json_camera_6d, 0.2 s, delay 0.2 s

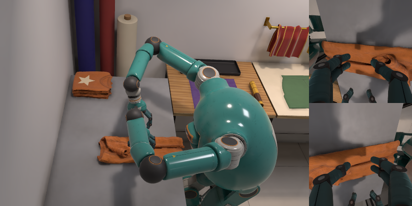R -64 111 1693, 17 83 52, 98 -17 -6, 47, tips 0 -32 146, 12 32 147, -12 32 147. L -51 203 1587, 12 62 77, -99 13 5, 47, tips 0 33 146, 12 -32 146, -12 -32 147. Base. Camera 1290, 9 -76 -65
{"right": {"position": [-0.064, 0.111, 1.693], "rotation": [-0.038, -0.526, 0.850, 0.984, -0.166, -0.059], "gripper": 0.047, "thumb": [0.000, -0.032, 0.146], "index": [0.012, 0.032, 0.147], "middle": [-0.012, 0.032, 0.147]}, "left": {"position": [-0.051, 0.203, 1.587], "rotation": [0.072, 0.771, -0.633, -0.990, 0.134, 0.050], "gripper": 0.047, "thumb": [0.000, 0.033, 0.146], "index": [0.012, -0.032, 0.146], "middle": [-0.012, -0.032, 0.147]}, "base": [0.000, 0.000, 0.000]}

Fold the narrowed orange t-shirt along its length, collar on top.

{"right": {"position": [-0.141, 0.111, 1.682], "rotation": [-0.052, -0.508, 0.860, 0.993, -0.118, -0.010], "gripper": 0.047, "thumb": [0.000, -0.032, 0.145], "index": [0.012, 0.031, 0.147], "middle": [-0.012, 0.031, 0.147]}, "left": {"position": [-0.128, 0.204, 1.574], "rotation": [0.066, 0.779, -0.624, -0.996, 0.092, 0.010], "gripper": 0.048, "thumb": [0.000, 0.032, 0.146], "index": [0.012, -0.031, 0.146], "middle": [-0.012, -0.031, 0.147]}, "base": [0.000, 0.000, 0.000]}
